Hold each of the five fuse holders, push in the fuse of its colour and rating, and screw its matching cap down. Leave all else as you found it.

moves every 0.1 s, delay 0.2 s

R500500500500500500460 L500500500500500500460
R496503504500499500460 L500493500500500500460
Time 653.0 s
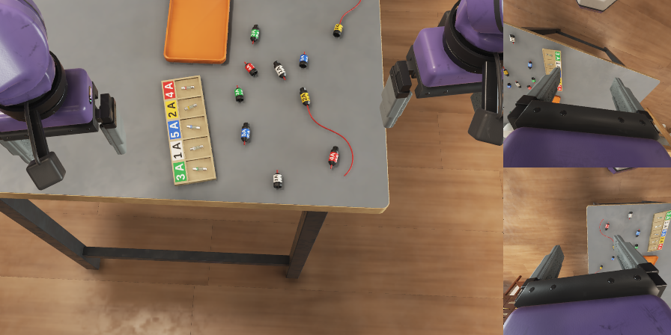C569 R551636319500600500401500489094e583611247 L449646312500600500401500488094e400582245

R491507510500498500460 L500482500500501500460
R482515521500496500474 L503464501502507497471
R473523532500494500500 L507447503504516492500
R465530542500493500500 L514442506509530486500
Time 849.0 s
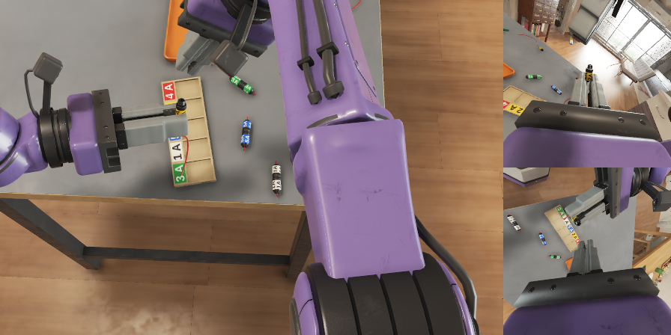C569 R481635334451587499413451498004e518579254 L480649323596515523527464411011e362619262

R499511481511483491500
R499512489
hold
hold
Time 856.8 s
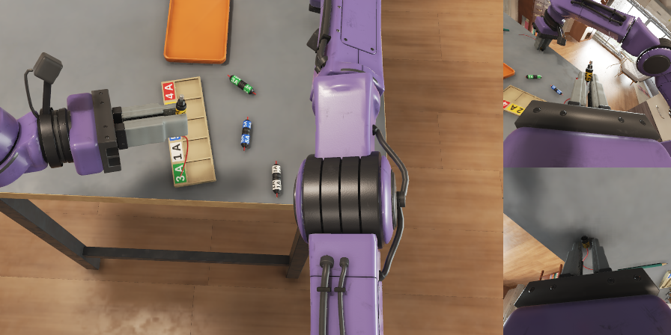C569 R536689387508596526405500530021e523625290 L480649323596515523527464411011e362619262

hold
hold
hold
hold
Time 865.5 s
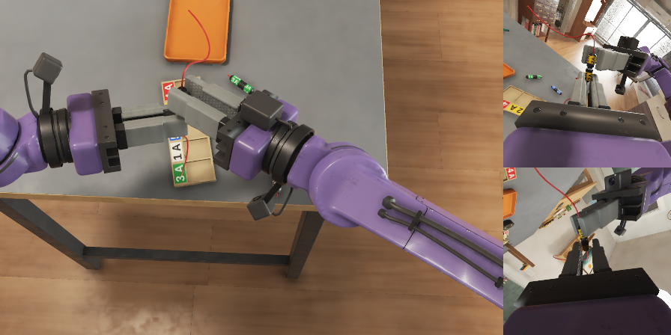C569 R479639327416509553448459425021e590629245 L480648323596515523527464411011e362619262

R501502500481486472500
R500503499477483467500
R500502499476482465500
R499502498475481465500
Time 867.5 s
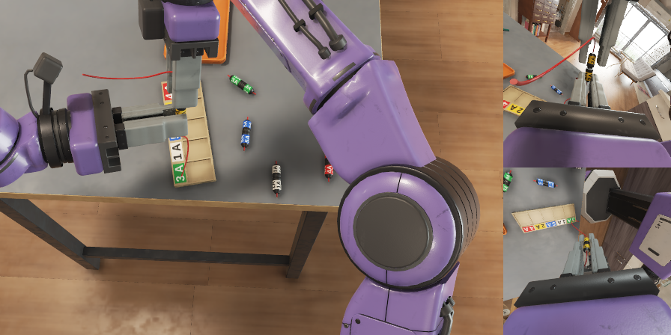C569 R480641326488590459539466414018e532602279 L480648323596515523527464411011e362619262

R500500500509435530500e508519509
R500500500509435529500e504511505
R500500500509435529500e501504502
R500500499509436529500e500501502
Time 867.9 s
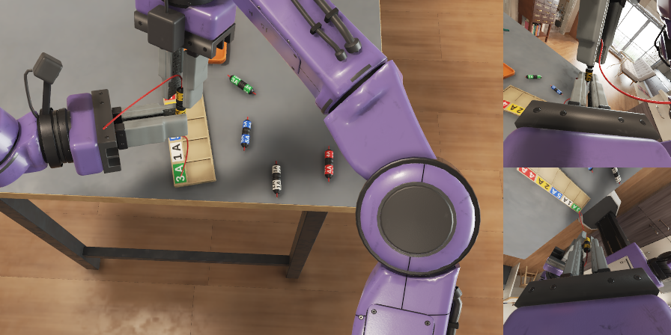C569 R480641326488590459592495461018e535608282 L480648323596515523527464411011e362619262

R500500499509436529500e501501501
R500500500509436529500e501502500
R500500500509435529500e499500500
R500500500509435529500e500502501
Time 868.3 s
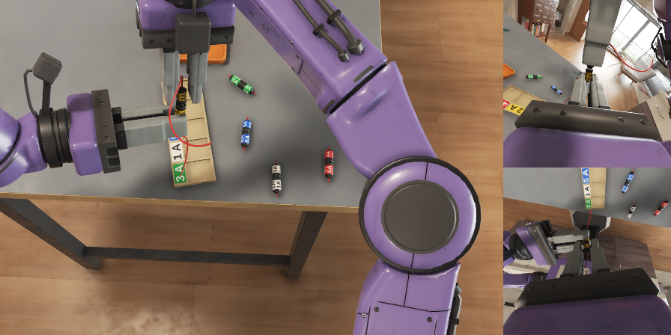C569 R480641326488591459591526531018e535609283 L480648323596515523527464411011e362619262

R500500500509435529500
R500500500508435529500
R500500500508441527500
R500500500505459519500
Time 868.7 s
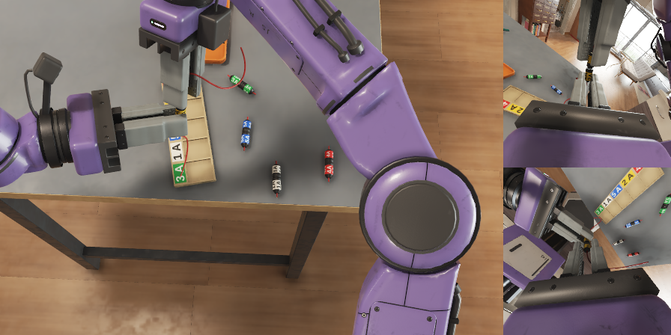C569 R480641326488591460538542583018e535610283 L480648323596515523527464411011e362619261

R500500500503478510482
hold
hold
hold
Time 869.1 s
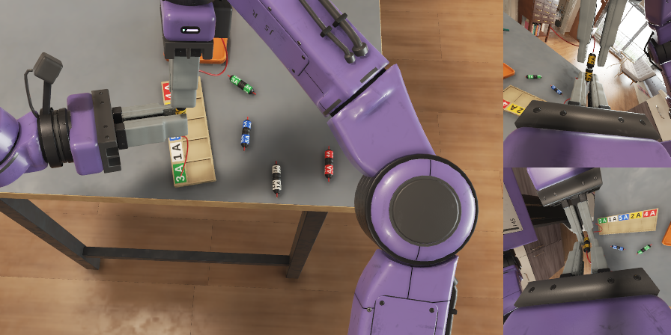C569 R480641326488590459481538590013e536615285 L480649323596515523527464411011e362619261

hold
hold
hold
hold
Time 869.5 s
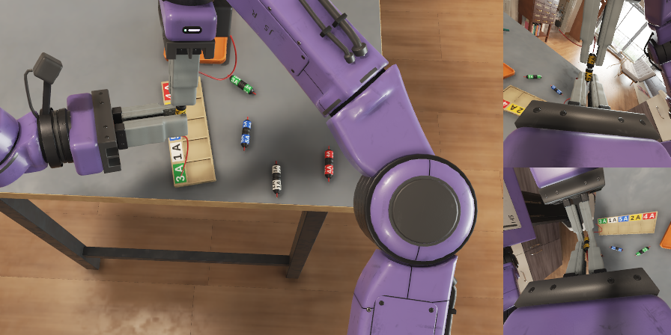C569 R480641326488590459479538590012e536615285 L480649323596515523527464411011e362619261

hold
hold
hold
hold
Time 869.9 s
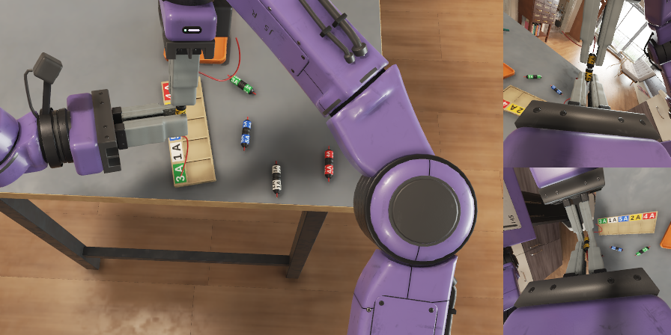C569 R480641326488590459480538590012e536615285 L480649323596515523527464411011e362619261

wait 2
R500500499497521491500
R500500499494541481500
R500500499492559473500
R500499500491565470500
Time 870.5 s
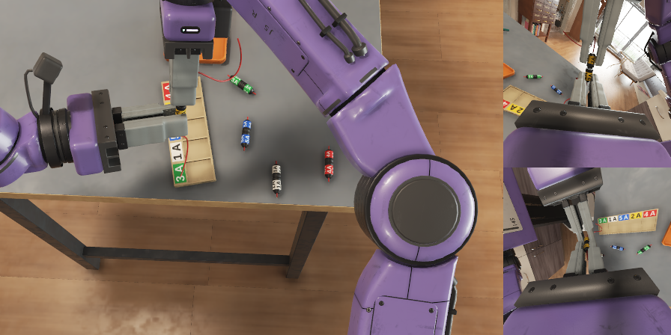C569 R480641326488590459489540591012e536614285 L480649323596515523527464411011e362619261

R500500500491567469500e494479489
R500500500491568469500
R500500500491568469500
R500500500491568469500
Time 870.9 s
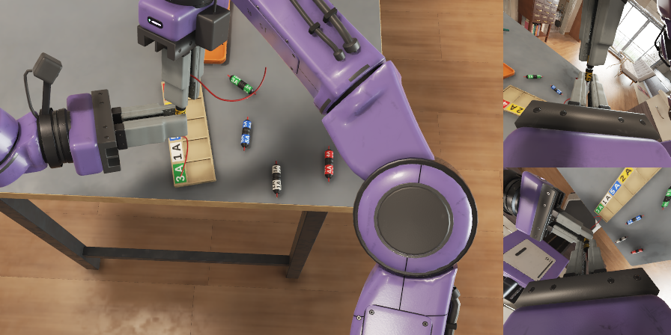C569 R480641326488590459553541574012e534607282 L480648323596515523527464411011e362619261

R500500500491568469500
R500500500491568469500
R500500500491568469500
R501500500491568469500
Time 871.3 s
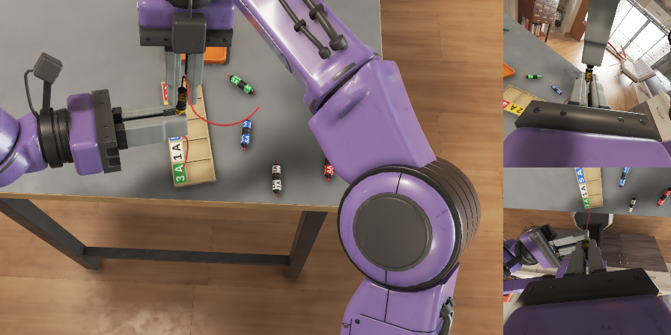C569 R480641326487590459599515502012e531601278 L480649323596515523527464411011e362619262

R501500500491568468500
R500500500491568468500
R500500500491568468500
R500500500491567469500
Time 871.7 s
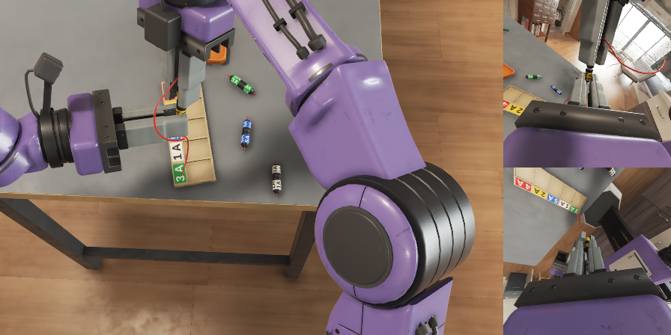C569 R480641326487590459573481434012e526596274 L480649323596515523527464411011e362619262

R501500500491567469500
R501499500490568469500
R501500500490568469500
R500500500490568469500
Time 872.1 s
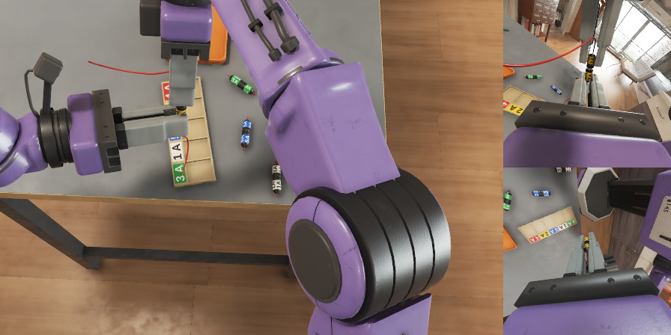C569 R480641326487590459500459409012e520592271 L480648323596515523527464411011e362619262

R500500500490568469500
R500499500490568469500
R501499500490568469500
R501499500490568469500
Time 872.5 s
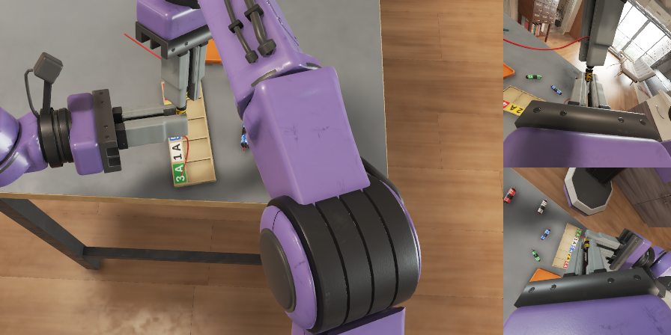C569 R480641326487590459427463442012e515591269 L480648323596515523527464411011e362619262

R501499500491568469500
R500500500491568469500
R500499500490568469500
R500500499490568469500
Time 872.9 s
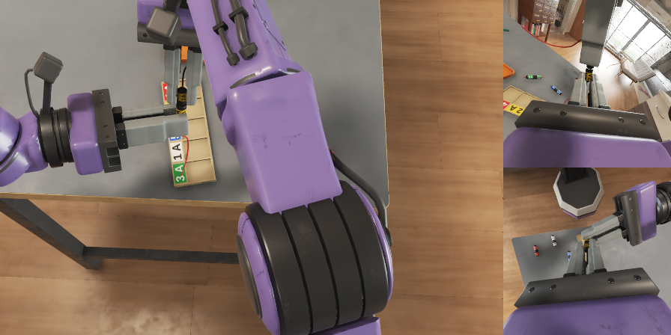C569 R480641326487590459401491512012e511590268 L480648323596515523527464411011e363619262

R500499500490568469500
R501499500490568469500e487501497
R500499500490568469500
R500499500491565470500
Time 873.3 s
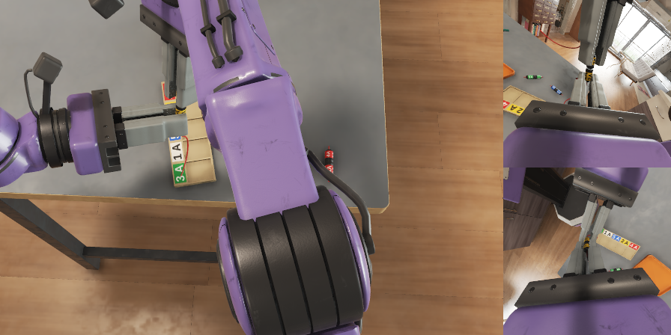C569 R480641326487590459438525575012e507590267 L480648323596514523527464411011e362619262

R500500500494548478500
hold
hold
hold
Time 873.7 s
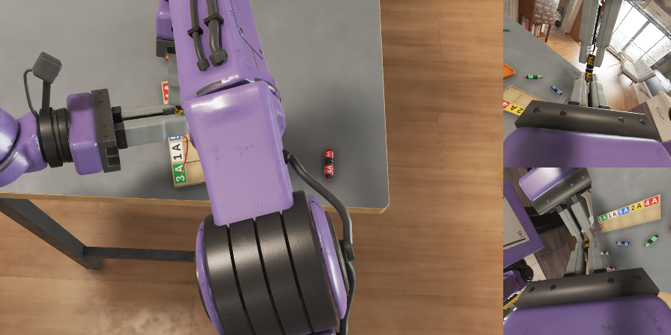C569 R480641326488591459505541591012e504591266 L480648323596514523527464411011e362619262

hold
R500499500
hold
R500499500500500500510
R500499500500500500508
hold
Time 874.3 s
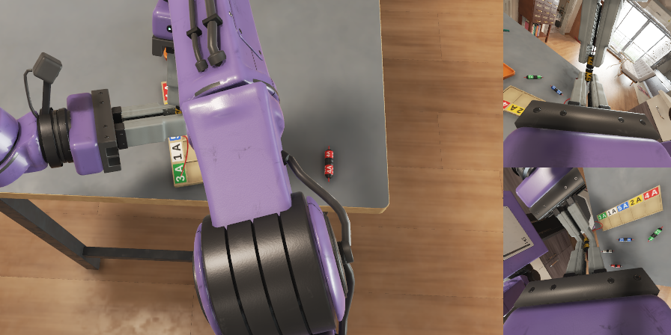C569 R480641326488591460510542590012e504591266 L480648323596514523527464411011e362619262

hold
R500500500501489504500
R500500500504470513500
R500500500507451522500
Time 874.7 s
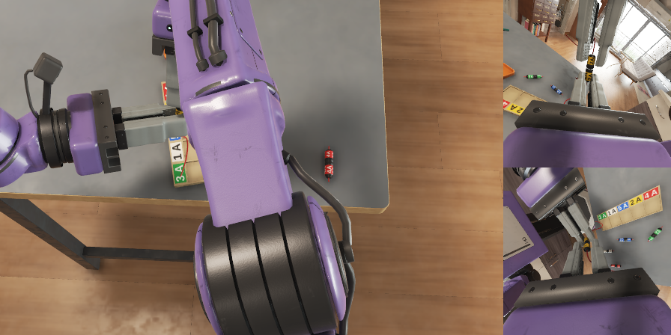C569 R480641326487591460510542590020e504591266 L480649323596515523527464411011e362619262

R500500500508439528500
R500500499509435530500e507500502
R500500500509433530500
R500500500509433530500
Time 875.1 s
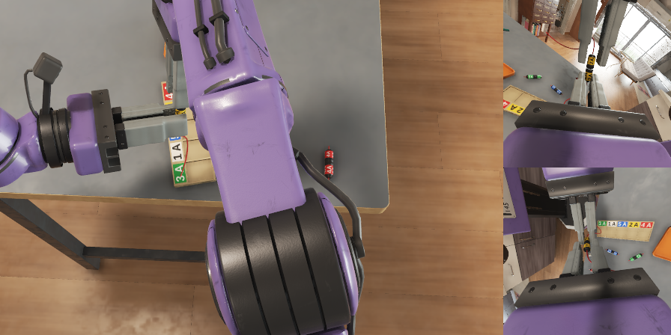C569 R480641326488590459457532584020e506590267 L480648323596515523527464411011e362619262

R500499500509433530500
R501500500509433530500
R501500500509433530500
R500500500509433530500
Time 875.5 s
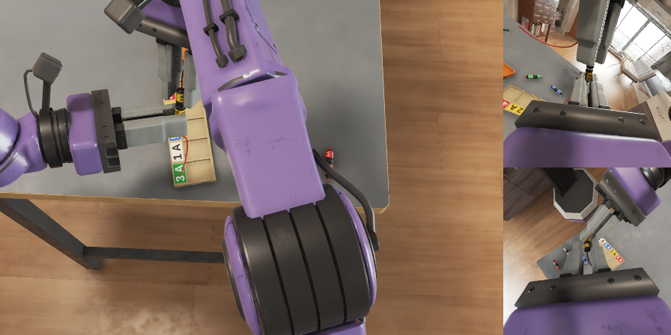C569 R480641326488590459406502533020e508591268 L480648323596515523527464411011e362619261

R500500499509433530500e511499503
R500500500509433530500
R500500500509433530500
R500500500509433530500
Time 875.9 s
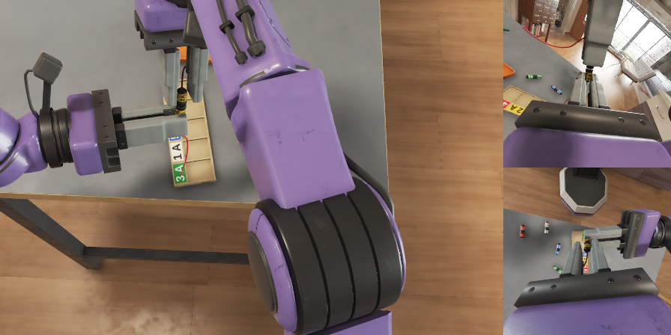C569 R480641326488590459413471461020e513591269 L480648323596515523527464411011e362619261

R500500500509434531500
R500500500509434531500
R500499500509433531500
R500499500510433530500
